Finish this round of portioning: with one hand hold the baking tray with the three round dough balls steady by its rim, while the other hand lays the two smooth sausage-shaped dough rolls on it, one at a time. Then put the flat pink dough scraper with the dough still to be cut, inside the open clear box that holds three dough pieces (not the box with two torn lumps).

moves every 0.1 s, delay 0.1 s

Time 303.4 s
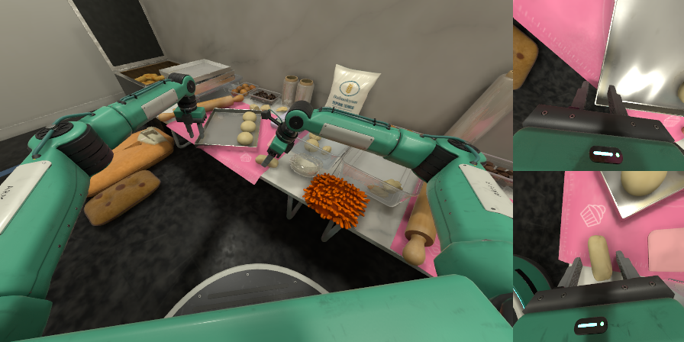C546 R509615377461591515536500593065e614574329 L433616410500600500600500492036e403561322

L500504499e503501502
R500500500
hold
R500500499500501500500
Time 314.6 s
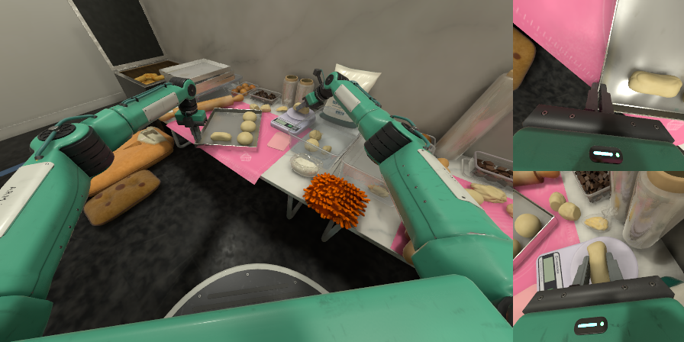C547 R554602463455571554577500564029e588569340 L433618410501600499600499492004e403561322

R461488490500504500500
R455500489500504500500
R451501488500505500500e492502502
R449501488501505500500e489500503
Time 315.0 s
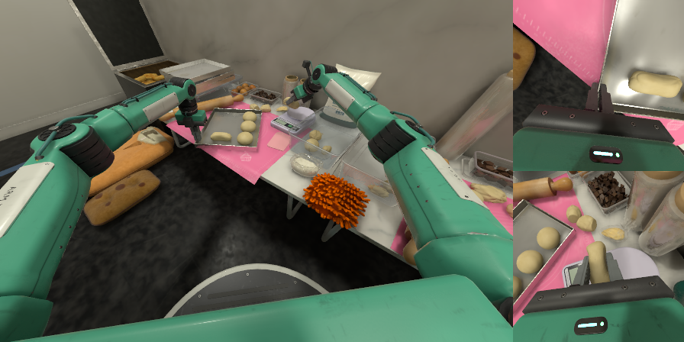C546 R536595459459571557581500558029e588568340 L433618410501600499600499492004e403561322

R449500488501505500500e484500504
R450500488500505500500e479499505
R450500488500505500500e475498506
R450501488500505500500e471500506
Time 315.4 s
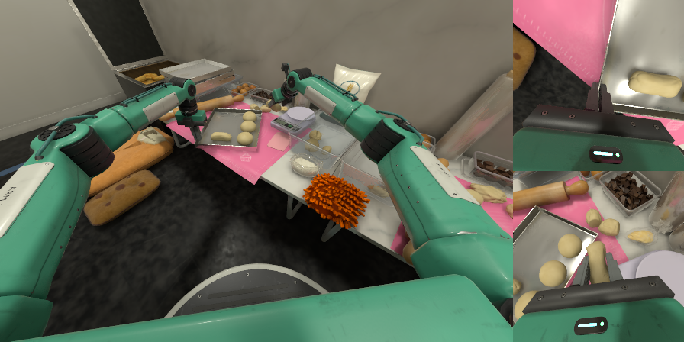C546 R516596455463571560585500553029e583568342 L433618410501600499600499492004e403561322

R450501489500505500500e469499504
R450501489500505500500e466496504
R456501490500505500500
R476499494
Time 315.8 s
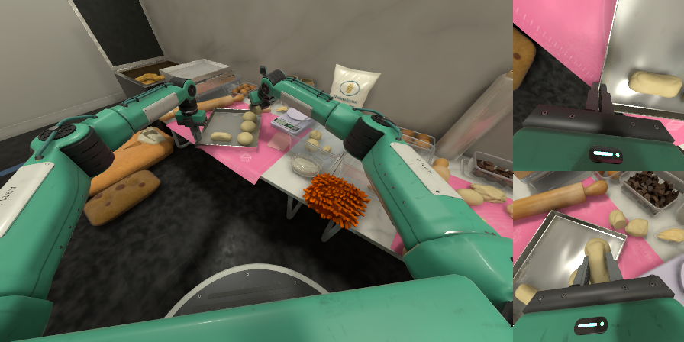C546 R495597450468571563589500546029e571566344 L433618410501600500600499492004e403561322

hold
R502499499
hold
hold
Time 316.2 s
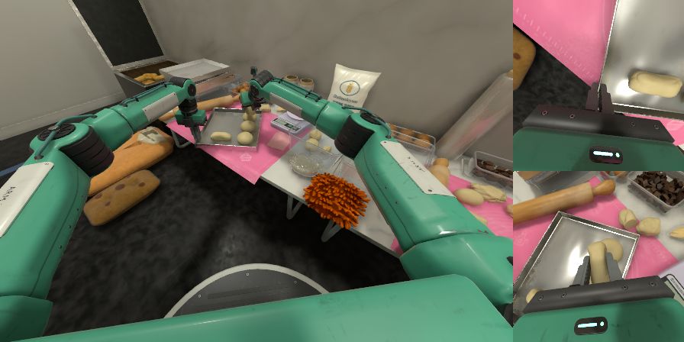C546 R488597449469571563590500543029e567566344 L433618410501600500600499492004e403561322

hold
R500499499500500500497
R500499499500500500497
hold
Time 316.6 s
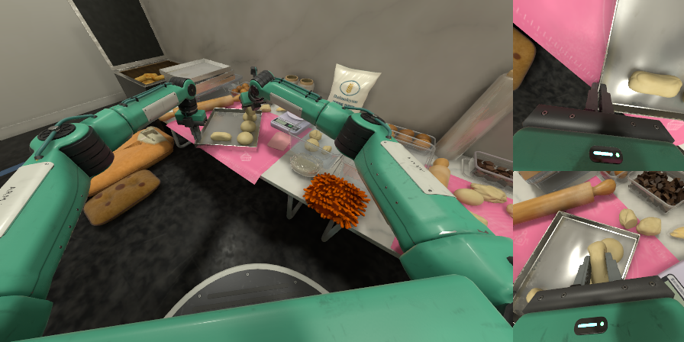C546 R488597448469571563590500544027e567566344 L433618410501600500600499492004e403561322

hold
R498498499
R494498498501501500500
R482499496501502500500
R465502492500504500500
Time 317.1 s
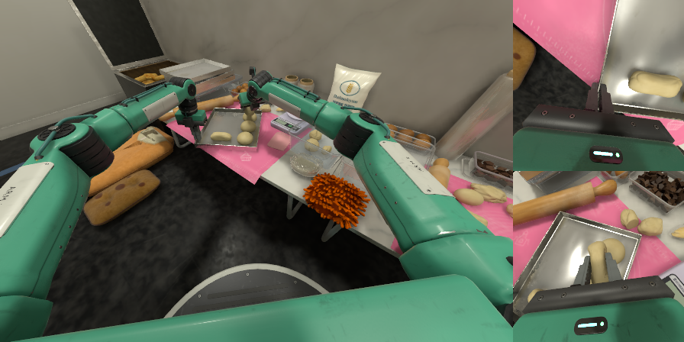C546 R486597448470571564590500543027e566566344 L433618410501600500600499492004e403561322

R455506489500505500500
R454511489501505500500
R462517491501505500500
R471522493500504500500e467508494
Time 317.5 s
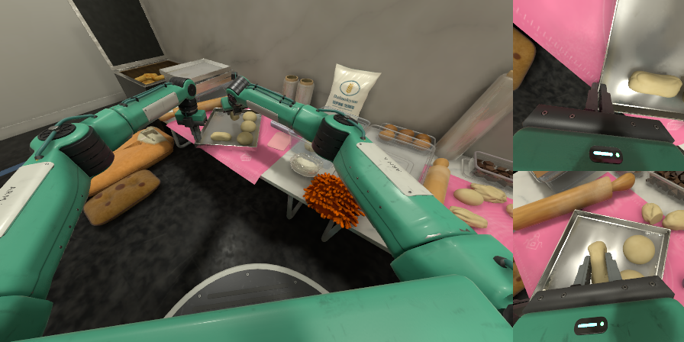C546 R468602444474571566593500537027e551567344 L433618410501600500600499492004e404561322

R482524495e478508495
R491523497500501501500
R498520498
R500514499
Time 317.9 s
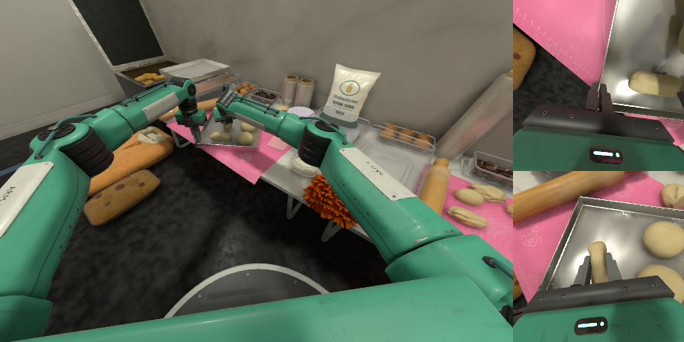C546 R461613443476571566594500533026e541571341 L433618410501600500600499492004e404561322

R500508499501500500538
hold
R501501499
hold
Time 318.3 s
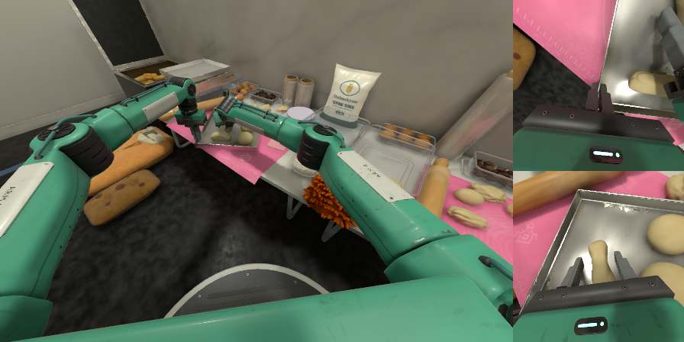C546 R461616443476570567594500533065e541573341 L433618410501600500600499492004e404561322

hold
hold
hold
hold
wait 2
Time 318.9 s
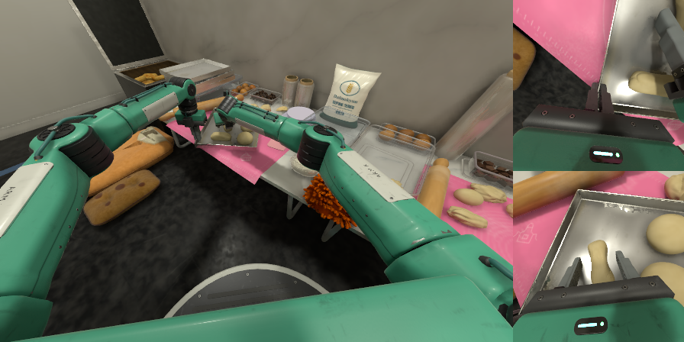C546 R461616443476570567594500533064e541573341 L433618410501600500600499492004e403561322

R501499500
hold
hold
hold
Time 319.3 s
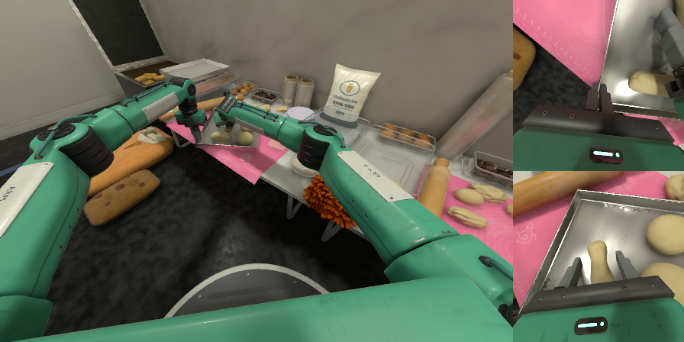C546 R461616443476570567594500533064e541573341 L433618410501600500600499492004e404561322

hold
hold
hold
hold
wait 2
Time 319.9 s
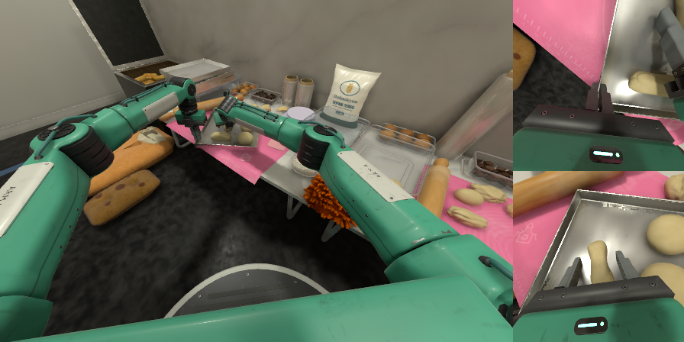C546 R461616443476570567594500533064e541573341 L433618410501600500600499492004e404561322

hold
R500488499 L500499499500500500532
R501477499499501500500
R505466498496504500500
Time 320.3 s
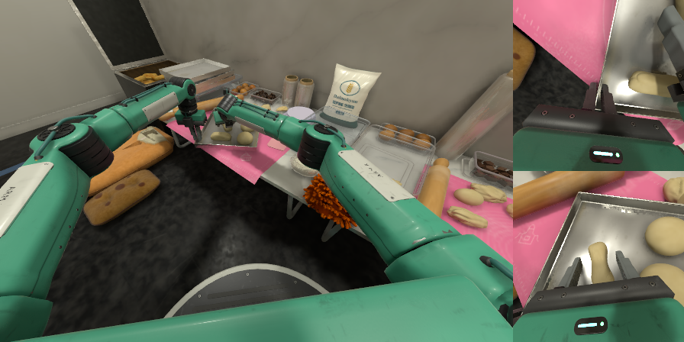C546 R461611443477571567594500533064e541570342 L433618410501600500600499492031e403561322

R511463496492508500500 L500497500
R520463494488510501500 L500488499
R530469491486512501494 L500478497
R538477489486513501500 L498467492
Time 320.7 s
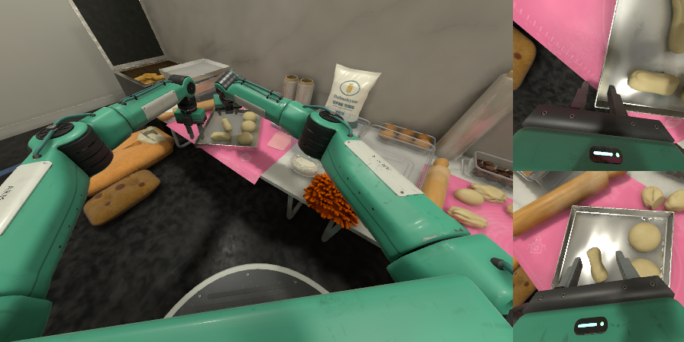C546 R468598441483579559598505521064e541563342 L433615410501600500600499492036e404560322

R542486488486513501486 L495462484
R546493488486513500500 L491462474
R546497487486513500492e524493503 L488467465500500500504e464485482
R546500486486513500500e524494502 L487474463e463489479
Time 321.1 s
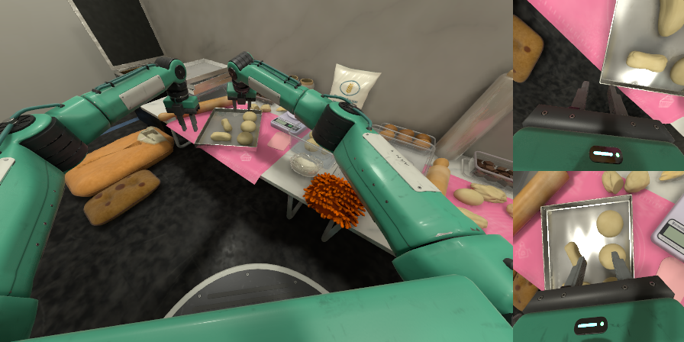C546 R486593436493590544600508501041e550559344 L430600402501600500600499492036e395554318

R547500486486513501491e523498501 L487480464500500500513e466493479
R546502487486513501500e520502501 L489486468499500500500
R546504487486513501491e520502500 L490489472499500500510
R544507486486513500500 L493492478
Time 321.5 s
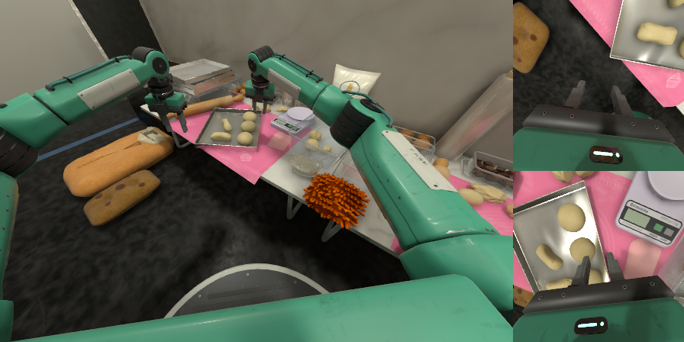C546 R507594430498597523597507478023e564557344 L425592386501600500600499492060e378550307

R543510486486513500493 L495494484
R538518488486513501500 L497497491
R532525489487512501500
R520528493492507500500 L500499499
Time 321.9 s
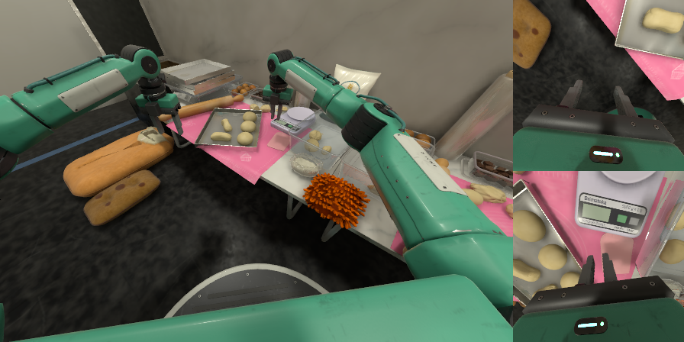C546 R522600426500600505592502461016e569560344 L423590382501600500600499492060e374550304

R510526496496503500500
R504523498
R502517499
R500509499
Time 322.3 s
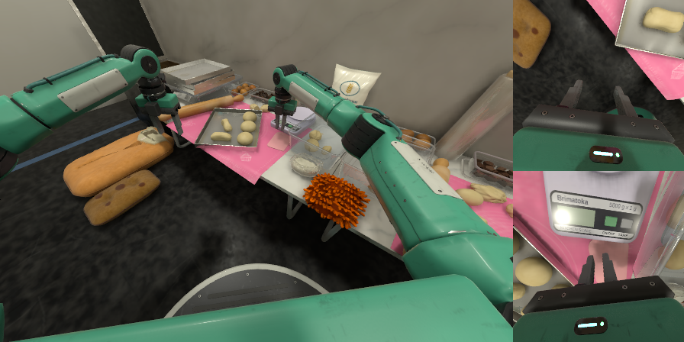C546 R526612424500600499590500456016e572567344 L423590382501600500600499492060e374549304

hold
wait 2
R500500499
R500502498500501500500
R500503497
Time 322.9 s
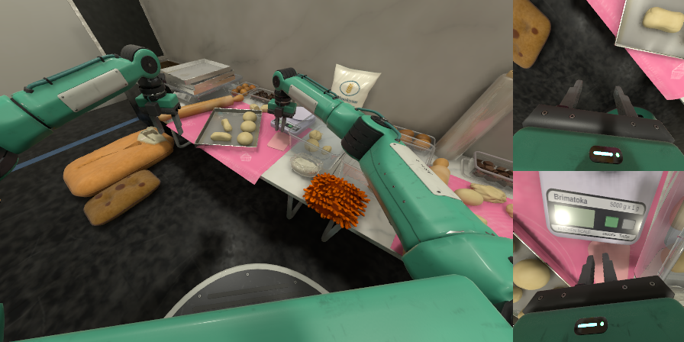C546 R526613424500600500590500457016e572567344 L423590382501600500600499492060e374550304

R499503497500501500500
R499503497
R499504497501501500500
R499504497
